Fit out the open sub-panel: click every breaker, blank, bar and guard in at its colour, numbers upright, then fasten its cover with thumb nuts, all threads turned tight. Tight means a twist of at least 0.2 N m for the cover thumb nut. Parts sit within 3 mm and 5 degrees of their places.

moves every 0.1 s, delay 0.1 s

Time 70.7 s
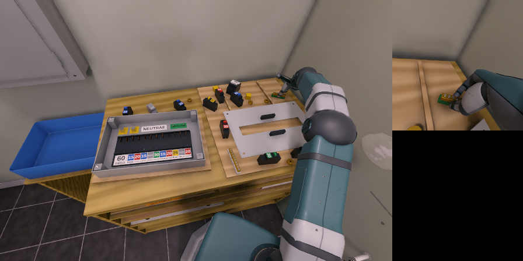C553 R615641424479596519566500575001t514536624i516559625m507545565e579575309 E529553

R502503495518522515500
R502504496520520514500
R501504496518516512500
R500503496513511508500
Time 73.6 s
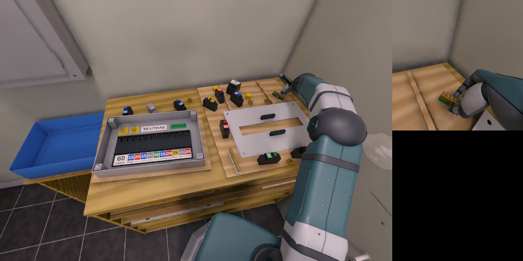C553 R616641424473591532577500564007t515531624i515562625m506544574e579571307 E529553

Rt500505500i501496500
Rt500505500i500496500
Rt500502499i500498499m500500499
Rt500506498i500494498m500500497
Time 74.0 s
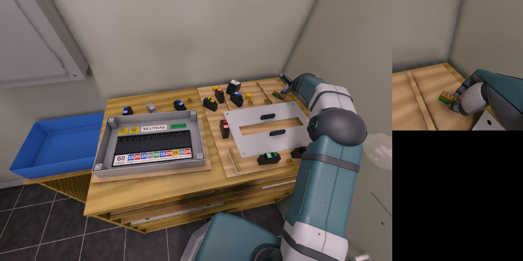C553 R616641424473591532576500564002t515535625i516559626m506544575e579570307 E529553

Ri501494498
Rt501507498i501493498m500500497
Rm500500497
Rm500500497
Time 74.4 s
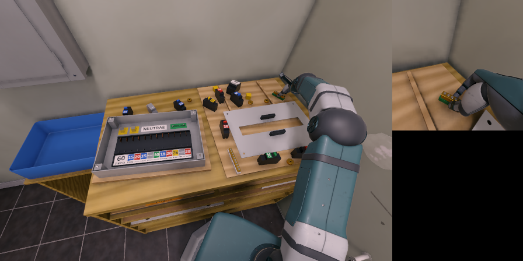C553 R616641424473591532576500564001t515535624i516558625m507544572e579570307 E529553

Rm500500497
R499500501498498499500
R499500501495493496500m500500497
R499501502491487491500
R499501503488479486500
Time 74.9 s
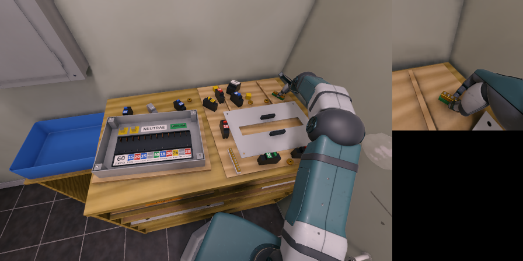C553 R615641424475593528574500568001t515535624i516558625m507544568e579572307 E529553

R498500503488477485500t500507498m500500497
R498501502491482489500
R498501501495489493500t499503499i500497499m500500499
R499500501498495497500t499500500i500499500m500500502
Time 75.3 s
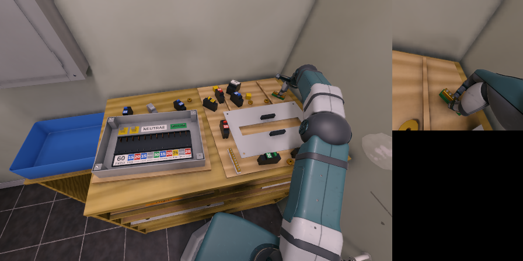C553 R615641424488599508552500586001t516535624i516558625m507544565e580579311 E529553

Rt500498500i500502500m500500502
Rt500497500i500503500
Ri500503500
Rt500498500
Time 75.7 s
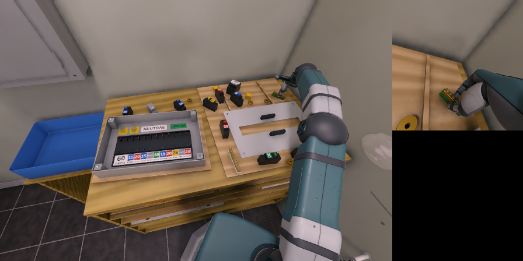C553 R615641424490599505548500588003t516534625i516559625m507544566e580580312 E529553

Rm500500501
Rm500500502
Rt499499500m499501504
Ri499501500
R500500499504503501500m500500502
R501500498510509504500m500500502
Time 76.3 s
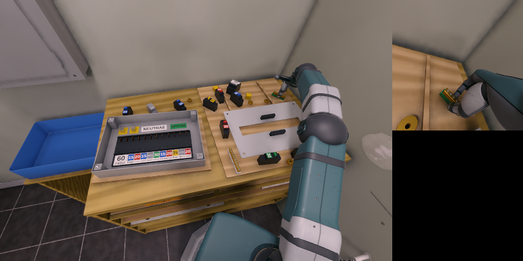C553 R615641424490599505548500588007t516531624i516562625m506545570e580580312 E529553

R501499496514513506500m500500502
R501500496516513507500m500500502
R500500497513510505500m500500502
R500500498
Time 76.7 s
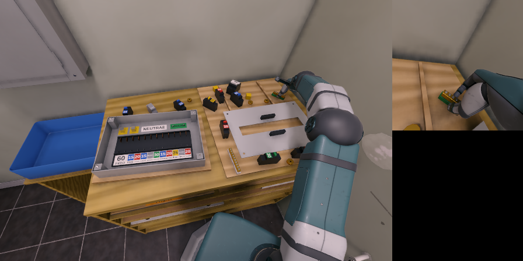C553 R615641424485596525561489578008t515531624i515563625m506545572e578570307 E529553

R501500499502501501500m500499501
R501500500m500499501
R500500500500500500500
R500500500499499499500
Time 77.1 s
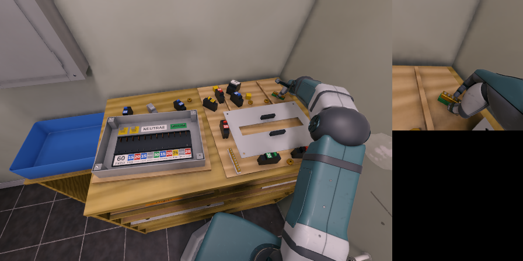C553 R615641424484594532565486575008t515531624i515563625m506544573e578568305 E529553

R500500501497497497500m500500501
R500500502497496497500t500505500i501495500
hold
Rt500505500i501495500
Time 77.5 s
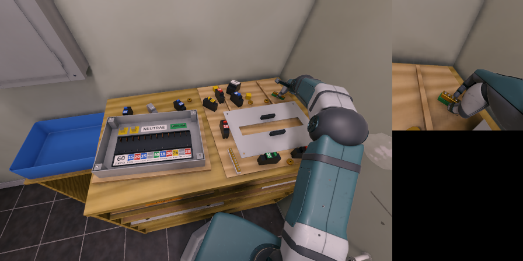C553 R615641424486595528562486577007t515531624i515562626m506544574e578569306 E529553

Rt500501500
Rt500504498i500495498m500500499
Rt500506498i501493498m500500497
R500496500t500507498
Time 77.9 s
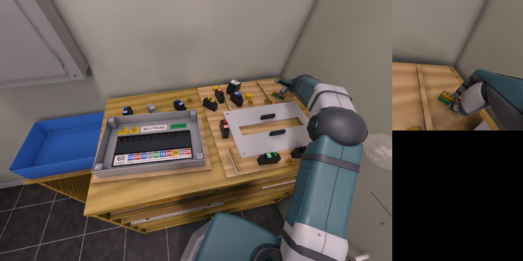C553 R615641424486595528561486578002t515534625i516559626m506544574e578569306 E529553

R500490500t500507498i501494498m500500497
R500484500t501507498m500500497
R500481499m500500497
R501484500m500500497
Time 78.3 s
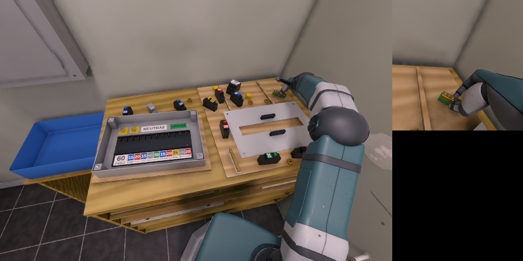C553 R615638424486595528561486578001t515535624i516558625m506544571e578568306 E529553

R501492500
R500499500m500500497
hold
hold
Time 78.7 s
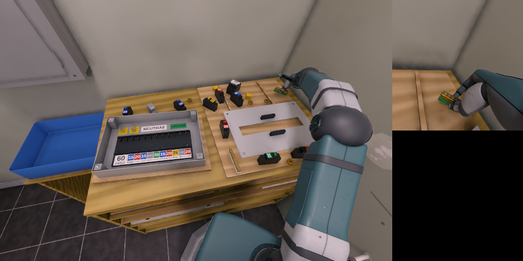C553 R615634424486595528562486578001t515535624i516558625m507544568e578567305 E529553

R497492499t501510497i501491497m500500497
R492483496500499500500t502511497
R477477490500498500500i502490497
R460477483499496501500m500501498
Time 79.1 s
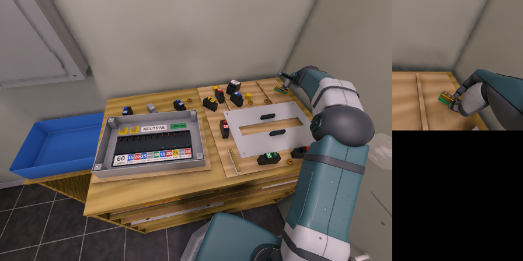C553 R614630423486595528561486578001t515535624i516558625m507544565e577565303 E529553

R446481478499494501500
R440487475499493502500t501510497
R437492474498493502500
R436493475498492502500
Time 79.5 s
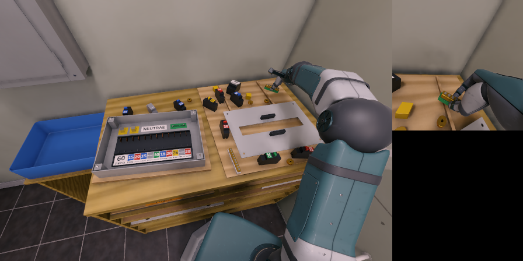C553 R594623415483595526555487582001t515536624i517558625m507545563e568552294 E529553

R435493475498491502500
R435494474498491502500
R435494474498491502500
R435494475498490502500
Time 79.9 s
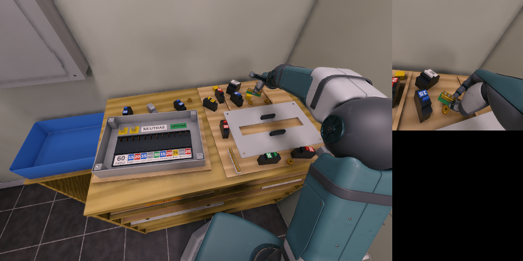C553 R568620404478595522545490589001t515536624i517558625m507545563e559543283 E529553

R434494475498490501500
R434493475498489501500
R434493475498489501500
R433494474498489502500
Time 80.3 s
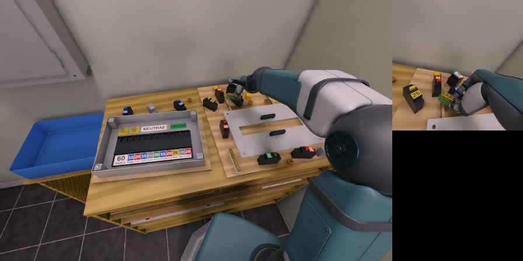C553 R541618393473595516532493594001t515536624i517558625m507545563e552537274 E529553

R433494474498488502500
R433493474498488501500
R433494474498488501500
R433496474498488501500
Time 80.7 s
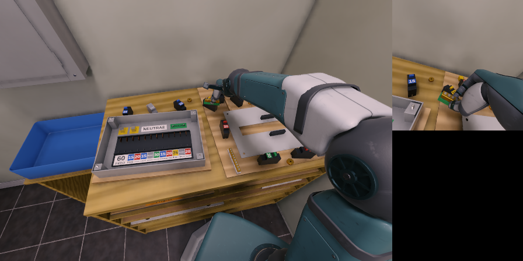C553 R518615383470595510518495598001t515536624i517558625m507545563e547535267 E529553

R434505475498488501500
R438516476498489501500t503510497
R452533482498492501500
R468543488499494501500
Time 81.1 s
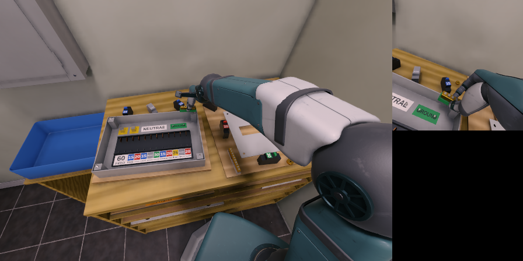C553 R492616372468595503501497600001t515536624i517558625m507545563e541535266 E529553

R483538494
R493526497
R498512499
hold
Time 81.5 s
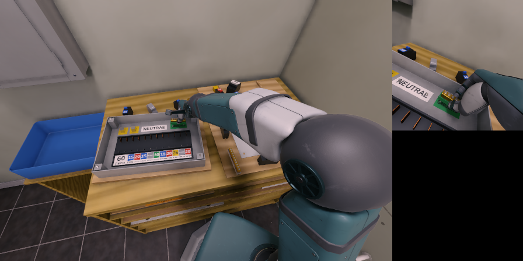C553 R481632368468595499494499600001t516535624i517558625m507545563e537538272 E529553

R500500499
hold
R500500500
R500502502499499499500
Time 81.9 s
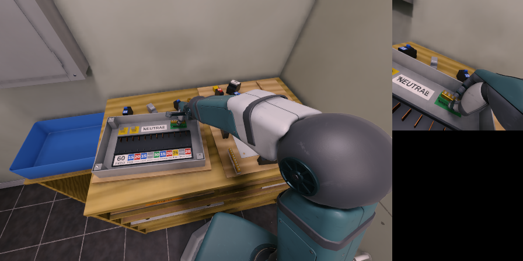C553 R481633367467595499494499600001t516535624i517558625m507545563e536538272 E529553

R499505503499498497500
R500507503
R500507501
R500505500500500500500
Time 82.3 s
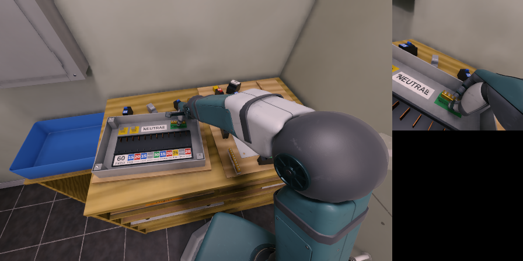C553 R481635368470595498492500600001t516535624i517558625m507545563e536539274 E529553

Rt500510497i501491497
hold
hold
R501501500
R501498500
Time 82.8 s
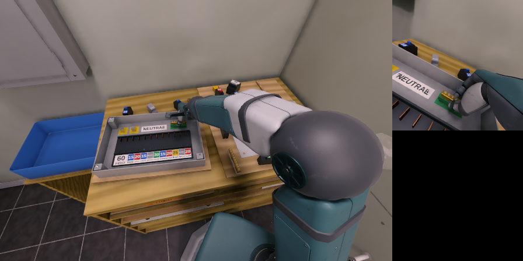C553 R480635369470595498492499600001t517535624i516557625m507545563e535540274 E529553

R501495500
R500493500
R500494500
hold
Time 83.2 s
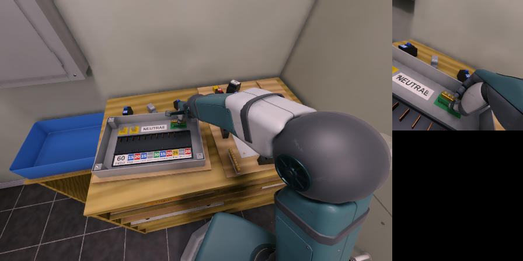C553 R480633368470595498492500600001t516535624i516557625m507545563e536539273 E529553

hold
hold
R500502499501500500500
R500505499501499500500
R500507500501499500500
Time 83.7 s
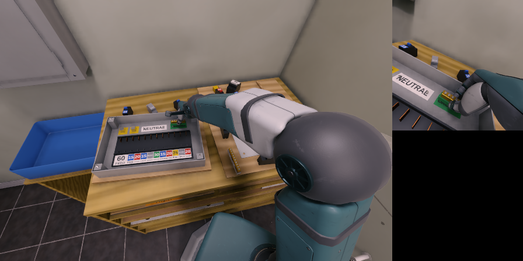C553 R481633368470595498492499600001t516535624i516557625m507545563e536539273 E529553

R500507500
R500505500
hold
hold
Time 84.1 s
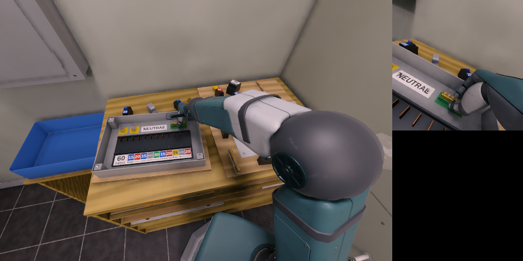C553 R480636368470595499491499600001t516535624i516558625m507545563e535540274 E529553

hold
hold
hold
R500501500t501513495i501488495
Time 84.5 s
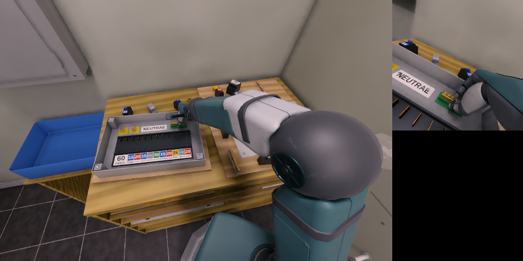C553 R480636368470595499491499600001t516535624i516558625m507545563e535540274 E529553

R500503500t502514495i502487495
R500505500t501515495i502486495
R501506499
R501508499
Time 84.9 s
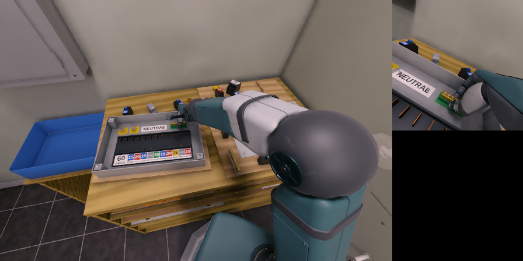C553 R480637369470595499491498600001t516536624i516557625m507545563e535540275 E529553

R501510500
R501511500
R501510499
R501506499
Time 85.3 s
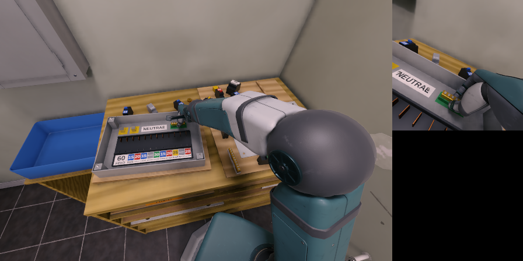C553 R480638369469595500491497600001t516535624i516557625m507545563e535540276 E529553

R501502500
R501499500
R501496500
hold
